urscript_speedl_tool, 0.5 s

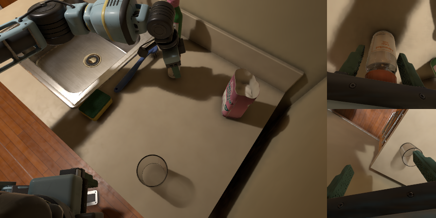R -114 343 -23, 0 100 0, -11 0 99, 110. L 44 570 456, 25 97 3, -10 0 99, 61. Camera 611, 0 89 45, 100 0 0

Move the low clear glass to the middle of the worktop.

speedl(in_tool([0.000, 0.000, 0.000, 0.00, 0.00, 0.00]), a=5) # right
rq_move(0) # right
speedl(in_tool([-0.002, -0.002, -0.077, 0.00, 0.00, 0.00]), a=5) # left
rq_move(0) # left
